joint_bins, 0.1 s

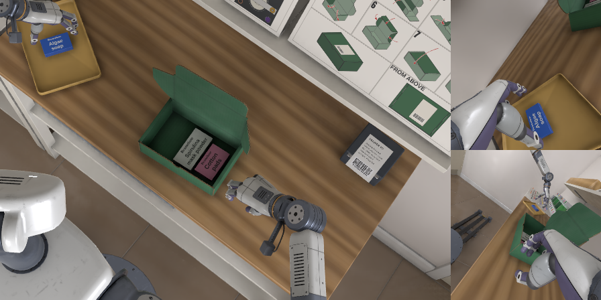R joints 43 65 -55 105 114 -60 -66, 449 -211 974, 1 21 -98, 3 98 21, 36, tips 15 21 124, 24 72 125, 6 72 125, -10 41 66, -21 39 60. L joints 59 81 -77 89 107 -40 -35, 520 468 948, -1 0 -100, -86 51 1, 96, tips 15 9 124, 24 -103 125, 7 -103 125, -10 -40 66, -21 -39 59. Torso joints 776. Base. Camera 64 -320 2385, 31 15 -94, 60 -80 7

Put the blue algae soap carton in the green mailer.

128 128 128 128 128 128 128 96 128 128 128 128 128 128 128 128 128 128 128 128 128 128 128 128 128 128 128 128 128 128 255 128 128 128 128 128 128 128 128 128 128 128 128 128 128 128 128 128 128 128
